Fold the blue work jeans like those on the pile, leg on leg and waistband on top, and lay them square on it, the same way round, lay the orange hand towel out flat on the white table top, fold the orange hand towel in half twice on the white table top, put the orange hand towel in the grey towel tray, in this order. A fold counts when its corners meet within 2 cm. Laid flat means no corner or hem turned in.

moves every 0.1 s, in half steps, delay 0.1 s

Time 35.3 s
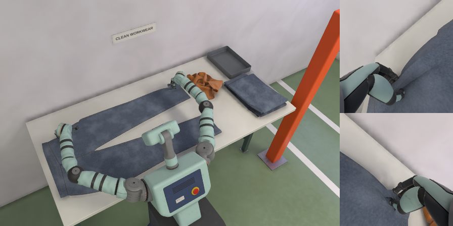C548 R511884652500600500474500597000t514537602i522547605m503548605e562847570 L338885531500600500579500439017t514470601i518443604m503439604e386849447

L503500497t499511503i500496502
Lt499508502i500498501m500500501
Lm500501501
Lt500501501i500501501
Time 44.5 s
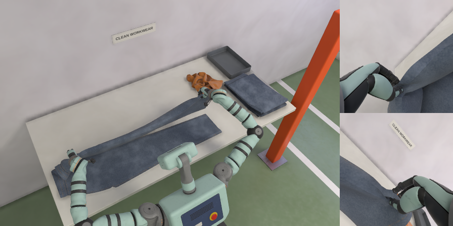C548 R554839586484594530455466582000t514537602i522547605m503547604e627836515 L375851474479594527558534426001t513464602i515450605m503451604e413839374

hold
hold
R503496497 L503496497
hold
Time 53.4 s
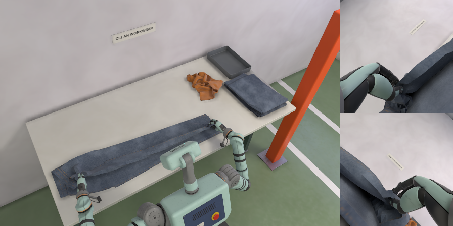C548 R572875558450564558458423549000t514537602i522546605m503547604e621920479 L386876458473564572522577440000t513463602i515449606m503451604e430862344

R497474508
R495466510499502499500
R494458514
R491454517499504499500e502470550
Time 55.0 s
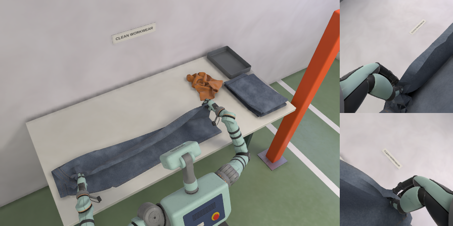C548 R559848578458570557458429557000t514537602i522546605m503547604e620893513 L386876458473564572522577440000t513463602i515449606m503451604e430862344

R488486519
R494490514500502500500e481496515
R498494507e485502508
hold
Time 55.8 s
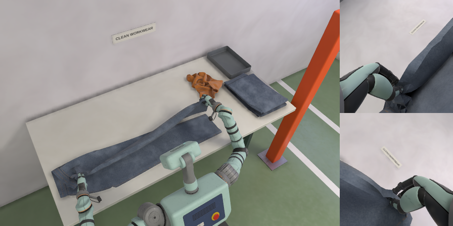C548 R556846583459571557459429558000t514537602i522546605m503547604e617890517 L386876458473564572522577440000t513463602i515449606m503451604e430862344

hold
hold
hold
hold
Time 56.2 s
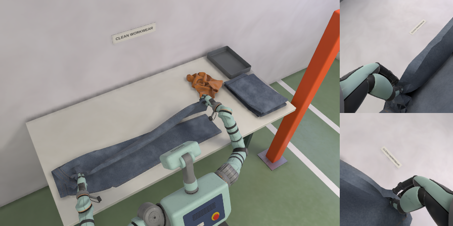C548 R555846584459571557459429558000t514537602i522546605m503547604e617890517 L386876458473564572522577440000t513463602i515449606m503451604e430862344

hold
hold
hold
hold
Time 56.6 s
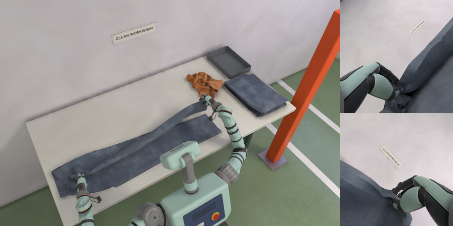C548 R555846584459571557459429558000t514537602i522546605m503547604e617890517 L386876458473564572522577440000t513463602i515449606m503451604e430862344

hold
hold
hold
hold
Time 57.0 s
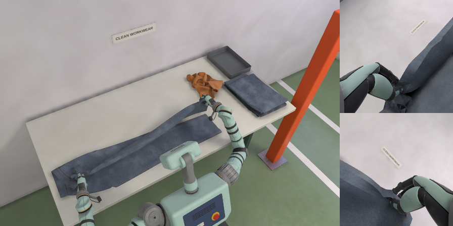C548 R555846584459571557459429558000t514537602i522546605m503547604e617890517 L386876458473564572522577440000t513463602i515449606m503451604e430862344

hold
hold
hold
hold
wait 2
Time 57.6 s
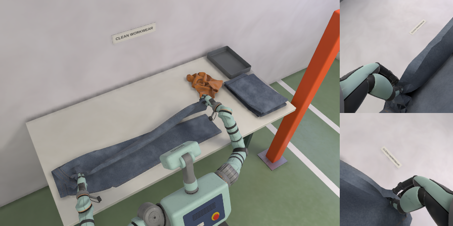C548 R555846584459571557459429558000t514537602i522546605m503547604e617890517 L386876458473564572522577440000t513463602i515449606m503451604e430862344

Re533478492
Re570446479
Re579428474
Re571420474
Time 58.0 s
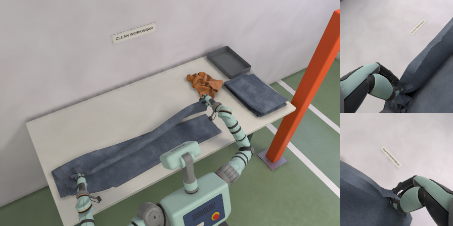C548 R555846584459571558459429558000t514537602i522546605m503547604e625884515 L386876458473564572522577440000t513463602i515449606m503451604e430862344

Re559414473
Re548412473
Re540412472
Re527416476
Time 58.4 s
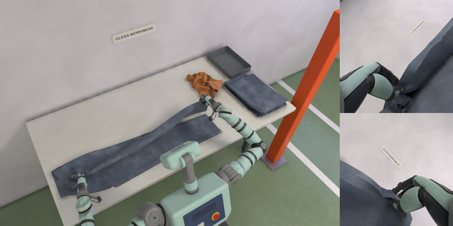C548 R556846584459571558459429558000t514537602i522546605m503547604e638865509 L386876458473564572522577440000t513463602i515449606m503451604e430862344

Re511444485
hold
hold
hold
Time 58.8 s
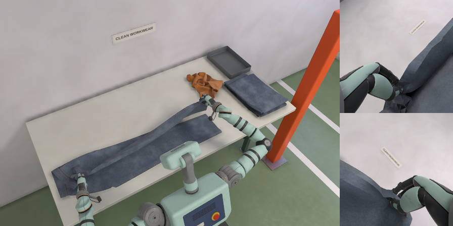C548 R555846583459571558459429558000t514537602i522546605m503547604e642854505 L386876458473564572522577440000t513463602i515449606m503451604e430862344

hold
hold
hold
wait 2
R501502501
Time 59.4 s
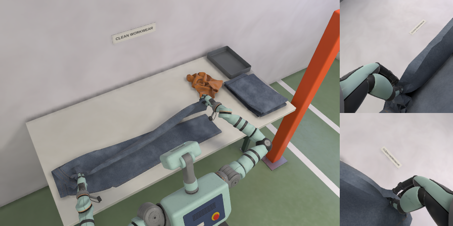C548 R555846584459571557459429558000t514537602i522546605m503547604e642854505 L386876458473564572522577440000t513463602i515449606m503451604e430862344

R500508503
R501512504
R501518504499500499500
R501524504
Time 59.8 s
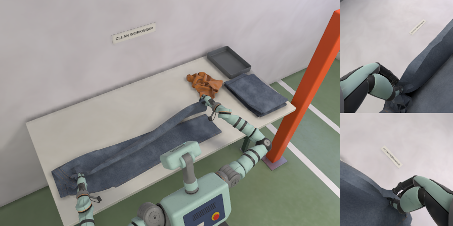C548 R555848585459571558459429558000t514537602i522546605m503547604e641854506 L386876458473564572522577440000t513463602i515449606m503451604e430862344

R501528501499500499500
R504530496497500500500
R508530490497500500500
R510526488499500499500
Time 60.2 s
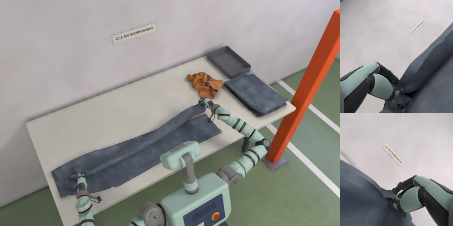C548 R555854585460572556458431559000t514537602i522546605m503547604e642857506 L386876458473564572522577440000t513463602i515449606m503451604e430862344

R511524485499500499500
R512522481499498499500
R514520479
R515518478499500499500
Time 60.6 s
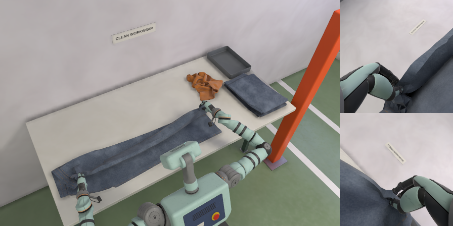C548 R557860582460573556458432559000t514537602i522546605m503547604e644862503 L386876458473564572522577440000t513463602i515449606m503451604e430862344

R517518477
R517516474
R518518475497500500500
R515518478
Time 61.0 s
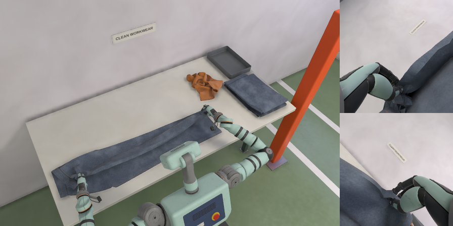C548 R560865577461573555457432560000t514537602i522546605m503547604e646868499 L386876458473564572522577440000t513463602i515449606m503451604e430862344

R512518478499500499500
R515518478
R515516478499500499500
R515516478
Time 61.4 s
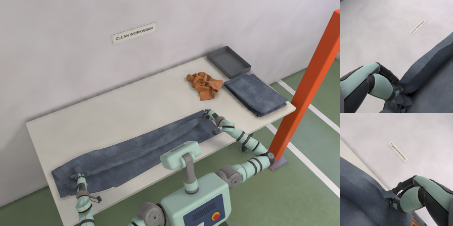C548 R564870573461574554457433561000t514538602i522546605m503547604e649873493 L386876458473564572522577440000t513463602i515449606m503451604e430862344

R514516477499500499500
R514518477
R514518479497500500500
R512514481
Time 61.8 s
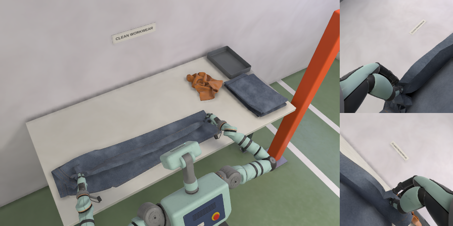C548 R567875568462575554456434561000t514538602i522546605m503547604e651876488 L386876458473564572522577440000t513463602i515449606m503451604e430862344

R511512482499500499500
R509508486
R506504489
hold
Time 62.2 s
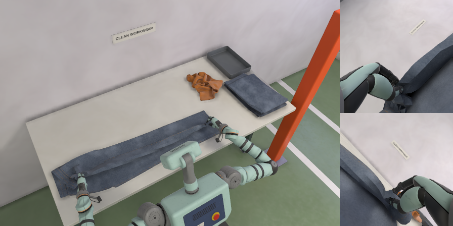C548 R569878565463576553456435562000t514538602i522546605m503547604e652878483 L386876458473564572522577440000t513463602i515449606m503451604e430862344

hold
hold
hold
R503498497
R503498494 L502498496
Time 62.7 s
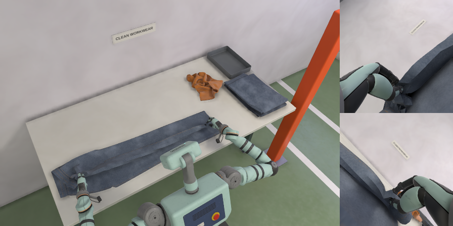C548 R569879564463576553456435562000t514538602i522546605m503547604e653879483 L386876458473564572522577440000t513463602i515449606m503451604e430862344

R503496492 L502500496499500499500
R505496490 L500500497
R506498489 L501500499499500499500
R506500489 L503500497497500500500
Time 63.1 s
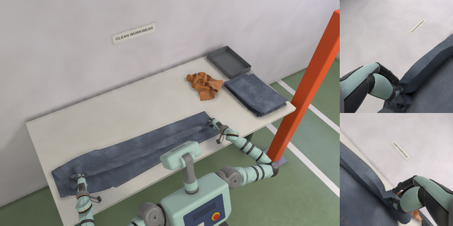C548 R570879563463576553456435562000t514538602i522546605m503547604e653879481 L386876458473565571523576439000t513463602i515449606m503451604e430861344

R508500488 L502500496497500500500
R508498488 L502502496
R508498488 L500502497499500499500
R508500488 L500502497497500500500
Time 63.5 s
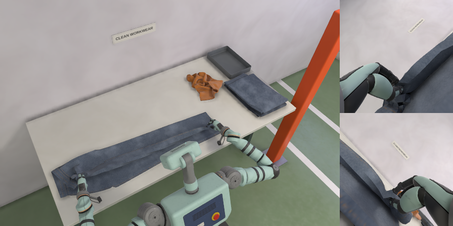C548 R571879560463576553456435562000t514538602i522546605m503547604e654880479 L386878458474566570523575438000t513463602i515449606m503451604e430860344

R506500489 L503500497497500500500
R505498490 L503500497499500499500
R505496493 L500500497499500499500
R503496494 L500498497
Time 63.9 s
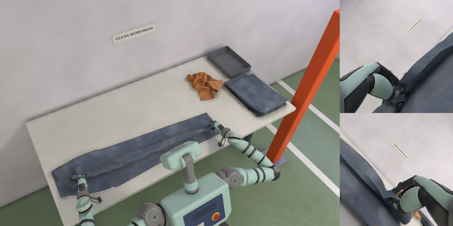C548 R572880558463576553456435562000t514538602i522546605m503547604e655880476 L387879457474568569524574437000t513463602i515449606m503451604e429859344

hold
R503498497
hold
hold
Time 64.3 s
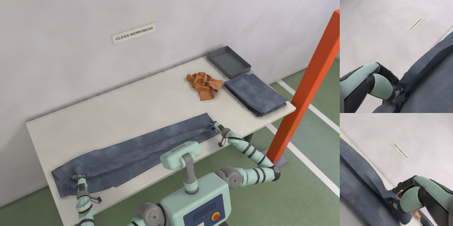C548 R573880558463576553456435562000t514538602i522546605m503547604e655880475 L387879457474568569524573436000t513463602i515449606m503451604e429859344

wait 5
R501496499t502518491i495486493m501494497 Lt502485493i501516494m500505498
R501494499t501507497i495493497m501498499 Lt502487495i501515495
Rt499495502i496501500m500502501 L500494497t501492497i502511496m500503499
Rt499490502i497503500m500504501 Lt500502500i502504498m501500500
R501494499t500487502i498507500m500507501 L501494499t499510502i502498500m500496501
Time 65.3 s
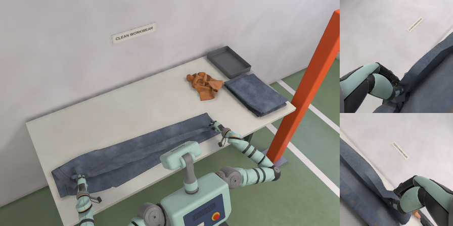C548 R573879558463576553456435562001t513535603i519548605m504548604e655880476 L386878457474568569524573436001t514464603i517449606m503451605e429858344

Rt500491502i499505501m500503501 Li500499500m500498501
R501494499t500492500i500507500m500505500 L501494499t499513501i500494500m500493500
Rt500498500i500502500m500502500 Lt500506501i500498500m500498500
Rt500496500i500505500m500506500 L501494499t500507500i500494500m500494500
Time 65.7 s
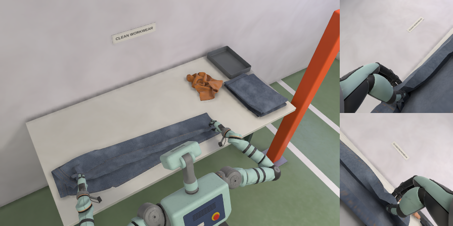C548 R573879558463576553456435562018t513523605i518555605m504554605e655879476 L386878457474568569524573436017t512476604i518446605m503446605e429858344

R500494497t500499500i500502500m500503500 Lt500501500i500498500m500498500
Rt500494500i500506500m500506500 L500494497t500505500i500494500m500493500
R501494499t500498500i500502500m500501500 L500494497t500501500i500498500m500498500
Rt500494500i500506500m500506500 L501494499t500506500i500493500m500494500
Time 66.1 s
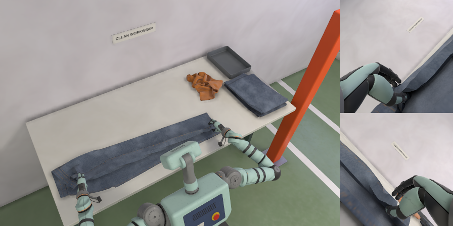C548 R572878558463576553456435562027t513520605i518559605m504559605e655879476 L386877457474568569524573436026t512480605i518441605m503441605e429858344

Lt500505500i500495500
R501496499t500496500 Lm500496500
hold
hold
hold
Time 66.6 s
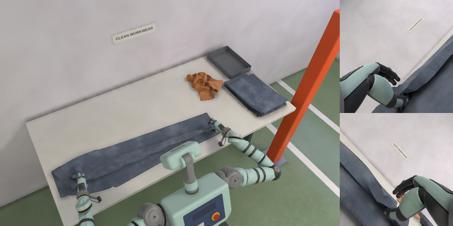C548 R572878558463576553456435562036t512515605i518564605m504564605e655879476 L386877457474568569524573436037t512485605i518436605m503436605e429857344

hold
R505496493499500499500 L505496493499500499500
R509494486t500499500i500501500 L509494486496498498500t501501500i500499500m500499500
R512492481497498497500 L514490479494498500500
R514490477494498497500i500501500m500501500 L517490474494498500500t500502500m500499500
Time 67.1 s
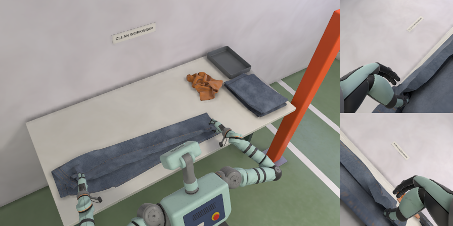C548 R574878556463577552455436563037t512515605i518564605m504564605e656878475 L388877456474570567525572435037t513485605i518436605m503436605e430855343

R515486475494500497500t500499500 L517488471494496497500t500501500
R515482478493500495500t500498500i500502500m500502500 L515484472490496495500t500502500i500498500m500498500
R511478485489500494500 L514480479486496494500
R508476490486500491500t500498500i500502500m500502500 L512476484482496492500t500502500i500498500m500498500
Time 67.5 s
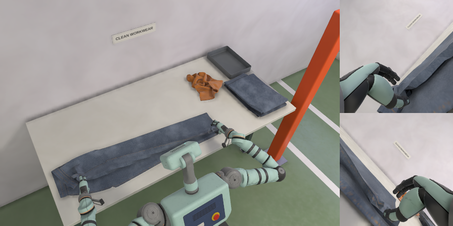C548 R577875551466581548453441566040t512513605i518566605m504566605e658872470 L391874449474574561529567431040t513487605i518434605m503434605e434847339

R505472493484500488500 L509472486481496491500
R503468494484500488500t500498500i500502500m500502500 L508468488481496491500t500502500i500498500m500498500
R504464496484500488500m500502500 L506464489479494492500t500502500
R503462497485500489500 L507464493479496492500
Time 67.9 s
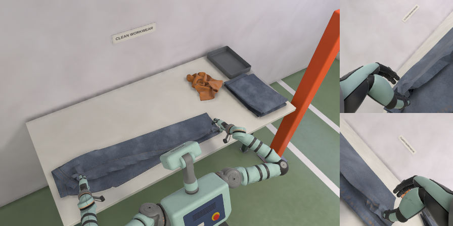C548 R578869550473589537448454572043t512511605i518568605m504568605e659860473 L393869446478584549536553423044t513489605i518432605m503432605e438825342

R500474497492500494500 L507476499
L504490502496500498500
R500496497500500500500 L499496499500500500500
hold
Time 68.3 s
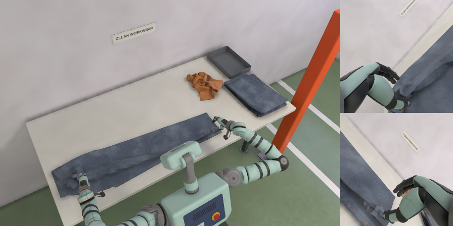C548 R578866550477592532446461575045t512511605i518568605m504569605e659854476 L394865446480589541539546420046t512490605i518432605m503431605e444809350

L500496497
R501496499 Le501490510
R501490499499500499500t501498500i500501500m500501500 L494490497499496501500t500501500i500499500m500499500e497508500
R501480499493500495500 L497482497493496498500e485536478
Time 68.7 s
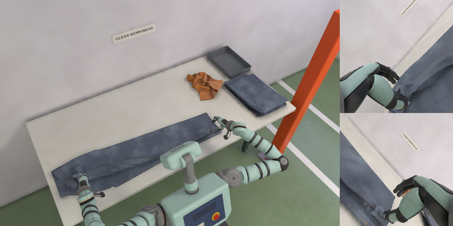C548 R578865549477592532446461575045t512511605i518568605m504569605e659854476 L394865446480588542538547420046t512490605i518432605m503431605e444810350

R501474499492500494500i500501500 L504476496488500492500i500499500m500499500e481544476
R499476499492500494500t500499500i500501500 L514476498485504489500t500501500i500499500e485534484
R499480499493502495500 L510478499492502494500
R501488499 L501486499496500498500
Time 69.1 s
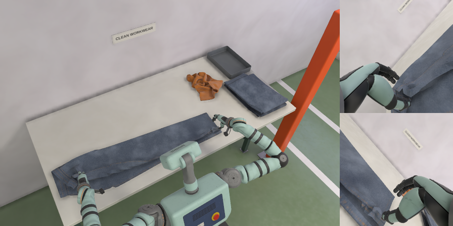C548 R578861549481595526445468577048t513509605i518569605m504569605e657850479 L394861445482592535541539418048t512491605i518431605m503431605e442816346

hold
hold
R500496497
L501498499
R501498499 L501500499
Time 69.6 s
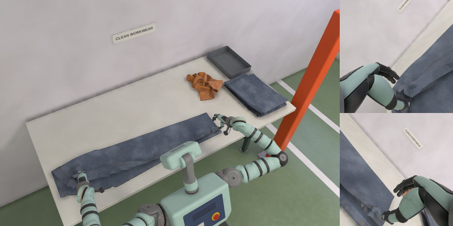C548 R578860549482595525445469578048t513509605i518570605m504569605e657849480 L394860446483593534541538417048t512491605i518430605m503430605e442816346

Re500486500 Le493486507
R500498500e503476497 Le490476507
R500500497e503470497 L500498497e488468508
Re503468497 Le487464512
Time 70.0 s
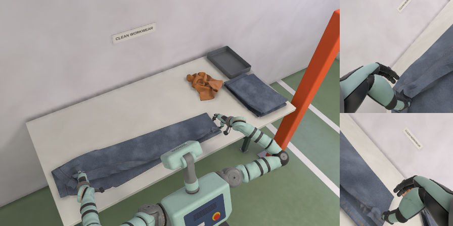C548 R578860550482595525445469578048t513509605i518570605m504569605e657847479 L394860446483593534541538417048t512491605i518430605m503430605e441813346

Re503462497 Le484460512
Re503456497 Le478464509
Re504452499 L499500496499500499500e472478501
Re503450500 Le468492494
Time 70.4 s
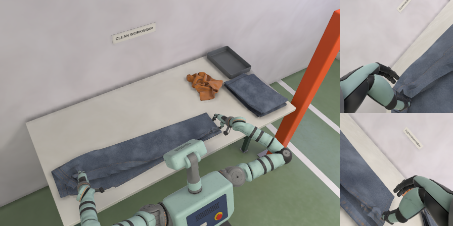C548 R578860550482595525445469578048t513509605i518570605m504569605e659839478 L394860446483593534541538417048t512491605i518430605m503430605e439805348

Re501448501 L500498497e469496493
Re501448501 Le472492496
Re500444503 Le474488502
Re498444504 Le479486503
